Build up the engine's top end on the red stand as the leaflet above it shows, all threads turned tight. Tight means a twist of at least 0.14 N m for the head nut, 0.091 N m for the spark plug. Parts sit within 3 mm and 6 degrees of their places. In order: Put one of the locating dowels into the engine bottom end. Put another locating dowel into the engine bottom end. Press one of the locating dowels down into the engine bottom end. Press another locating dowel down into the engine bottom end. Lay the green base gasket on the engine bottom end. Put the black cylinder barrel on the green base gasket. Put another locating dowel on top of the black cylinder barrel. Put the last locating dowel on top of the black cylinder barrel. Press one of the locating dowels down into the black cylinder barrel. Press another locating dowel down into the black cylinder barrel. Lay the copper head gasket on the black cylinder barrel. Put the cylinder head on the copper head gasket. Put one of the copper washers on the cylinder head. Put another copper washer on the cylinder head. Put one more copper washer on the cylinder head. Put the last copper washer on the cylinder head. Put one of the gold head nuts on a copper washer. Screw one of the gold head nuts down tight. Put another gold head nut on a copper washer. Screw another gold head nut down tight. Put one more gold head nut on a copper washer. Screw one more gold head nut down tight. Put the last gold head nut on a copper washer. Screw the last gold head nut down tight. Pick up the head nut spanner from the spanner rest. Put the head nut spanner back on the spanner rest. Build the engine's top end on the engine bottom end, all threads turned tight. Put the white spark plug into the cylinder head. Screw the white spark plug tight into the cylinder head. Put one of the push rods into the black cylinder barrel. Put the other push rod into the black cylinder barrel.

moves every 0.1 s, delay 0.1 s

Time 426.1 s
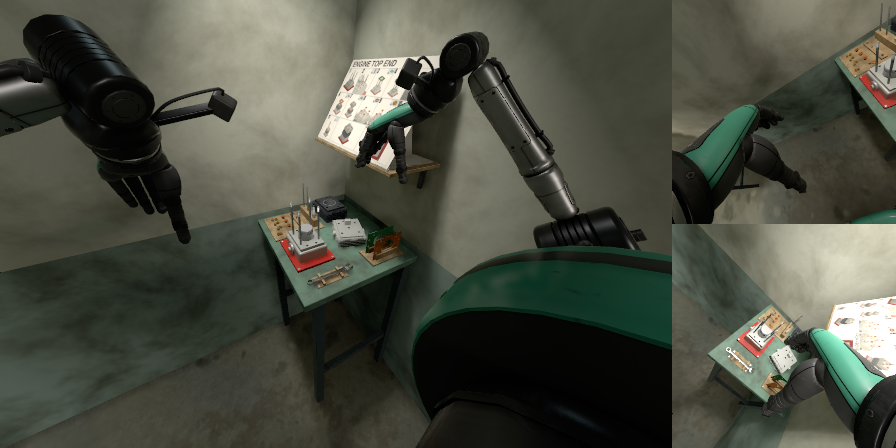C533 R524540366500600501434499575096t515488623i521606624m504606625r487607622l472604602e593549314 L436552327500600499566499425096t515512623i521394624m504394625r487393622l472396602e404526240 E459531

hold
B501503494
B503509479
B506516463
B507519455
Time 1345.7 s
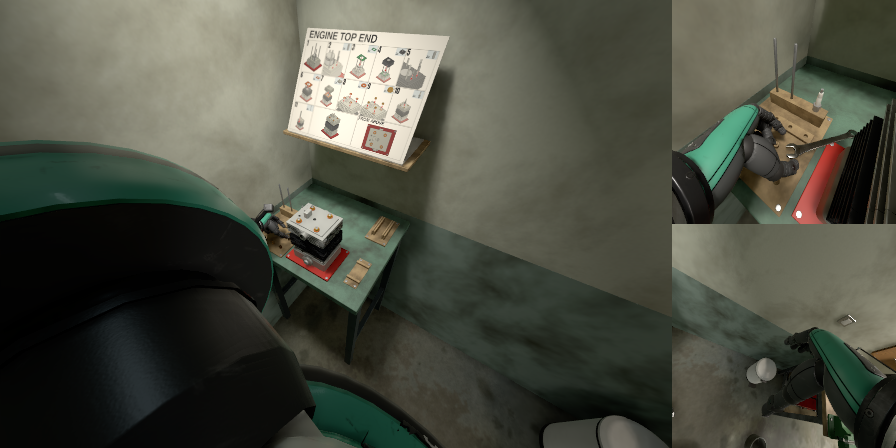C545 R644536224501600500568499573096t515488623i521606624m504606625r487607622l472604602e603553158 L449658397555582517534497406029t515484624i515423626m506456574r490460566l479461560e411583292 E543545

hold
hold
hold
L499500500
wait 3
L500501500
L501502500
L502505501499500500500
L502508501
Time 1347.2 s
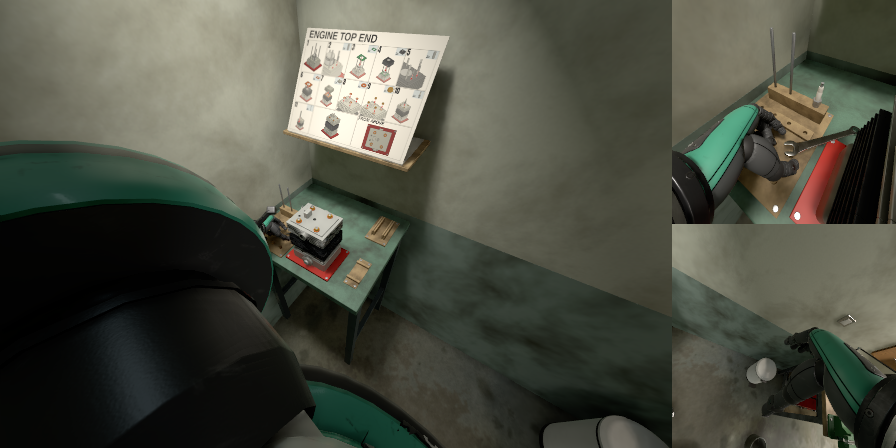C545 R644536224501600500568499573096t515488623i521606624m504606625r487607622l472604602e603553158 L450662398555582516534495406029t515484624i515423626m506456574r490460566l479461560e413585294 E543545

L502507500499500500500
L502504500499500500500
hold
hold
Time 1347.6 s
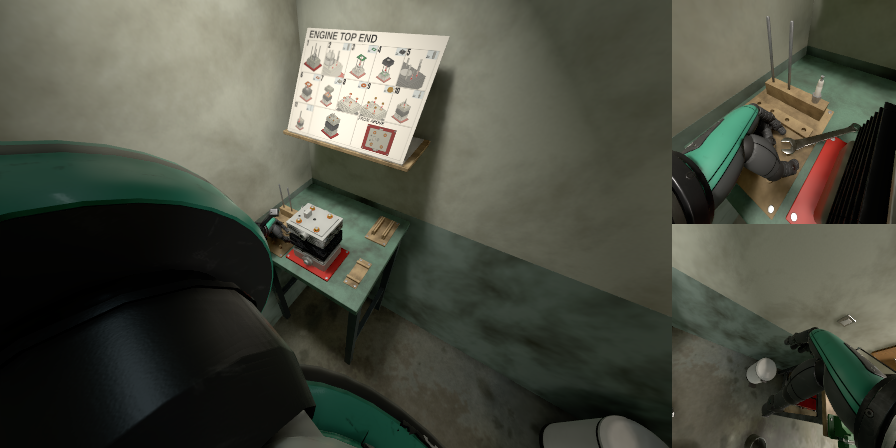C545 R644536224501600500568499573096t515488623i521606624m504606625r487607622l472604602e603553158 L451665398555582515534494406029t515484624i515423626m506456574r490460566l479461560e415586295 E543545

hold
Lt500495500i500506500
hold
Lt500495500i500506500
Lt500496500i500506500
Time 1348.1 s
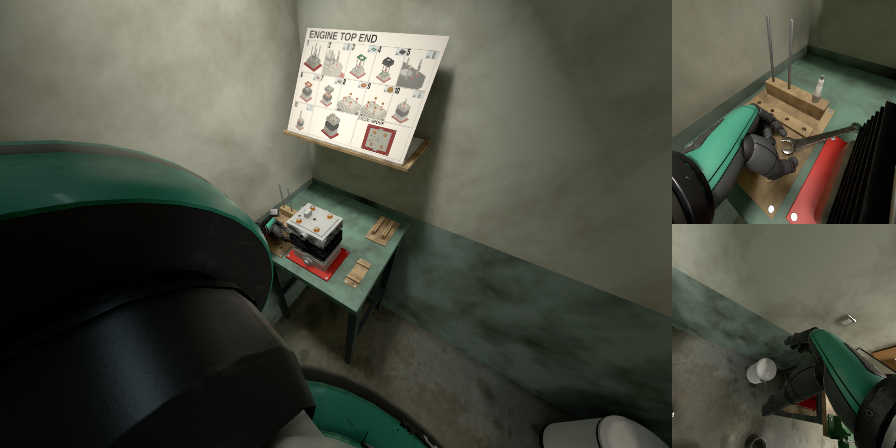C545 R644536224501600500568499573096t515488623i521606624m504606625r487607622l472604602e603553158 L451665398555583515534494406023t515480624i515428626m506456574r490460566l479461560e415586295 E543545

Lt500496500i500506500
Lt500496500i500506500
Lt500495500i500506500
Lt500499499i500503499
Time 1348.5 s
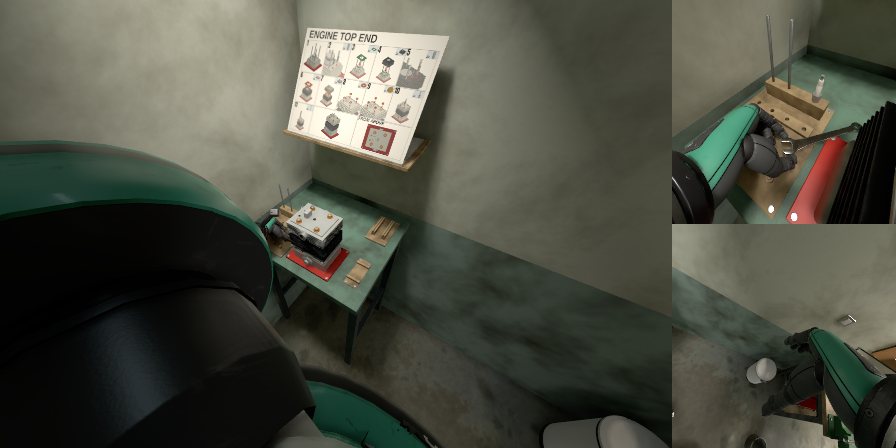C545 R644536224501600500568499573096t515488623i521606624m504606625r487607622l472604602e603553158 L451665398555583515534494406016t515476625i515433626m506456574r490460566l479461560e415586295 E543545

Lt500493498i501508497m500500499r500500499l500500499
Lt501486496i502514495m500500497r500500497l500500497
Lt501481496i502517495l501500497
Li502516495m500500497r500500497
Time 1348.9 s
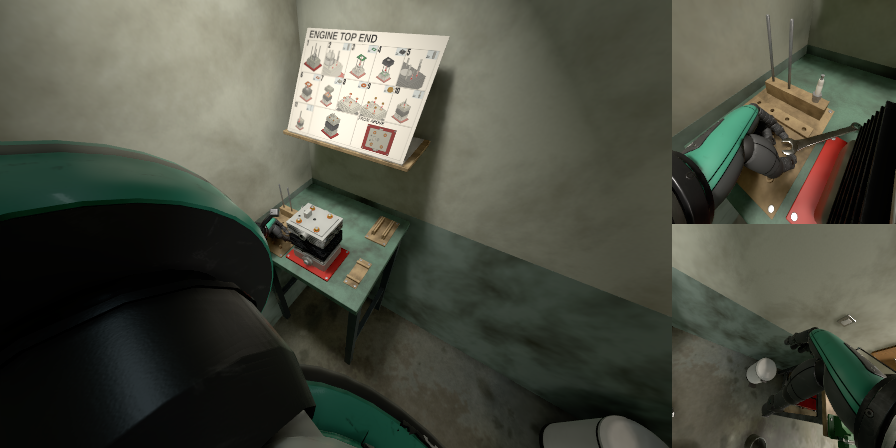C545 R644536224501600500568499573096t515488623i521606624m504606625r487607622l472604602e603553158 L451665398555583515534494406014t515475624i516436625m506456572r491460564l479461558e415586295 E543545

L500499500m500500497r500500497l501499498
L500498500t502483495m500500497l500500498
L500496501m500500497r499500497l500500498
L500493501m500500497l500500498
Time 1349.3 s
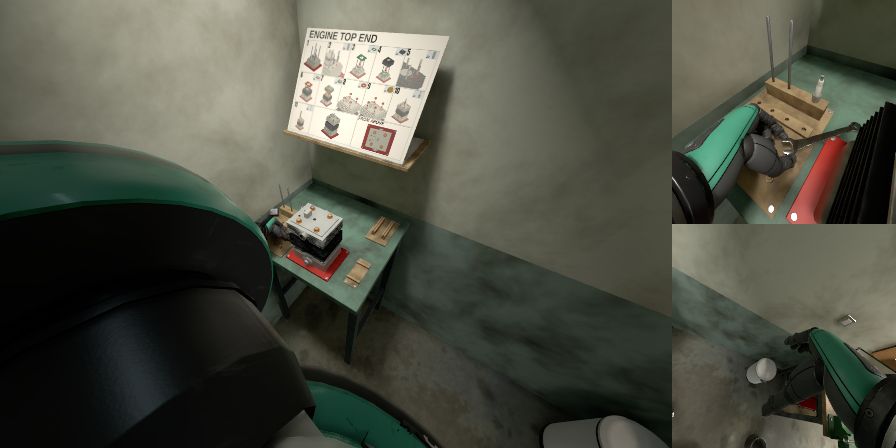C545 R644536224501600500568499573096t515488623i521606624m504606625r487607622l472604602e603553158 L451665398555583515534494406014t515474624i515436625m506456569r491460561l479460555e415586295 E543545

L500490500m500500497r500499497l500499498
L500486500e493495497
L500483500m500500497r500499498l500499498e492494497
L500481501e493494497
